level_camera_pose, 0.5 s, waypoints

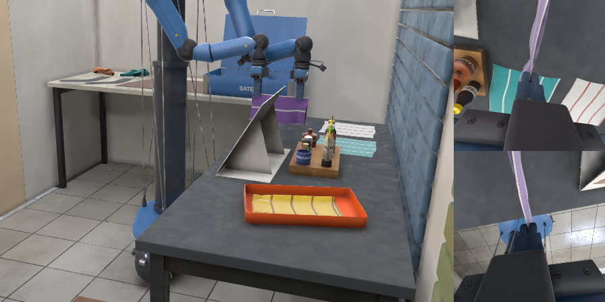R 149 374 2113, 0 100 -1, -29 -1 -96, 2. L 328 373 2059, 0 100 0, 28 0 96, 2. Base. Camera 568, 1 29 96, 100 -4 0
R537593778500600499471499404002 L582593765500600500528500596002 B500500500

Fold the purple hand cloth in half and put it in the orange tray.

R537590778500600499471499404001 L582590765500600500528500596001
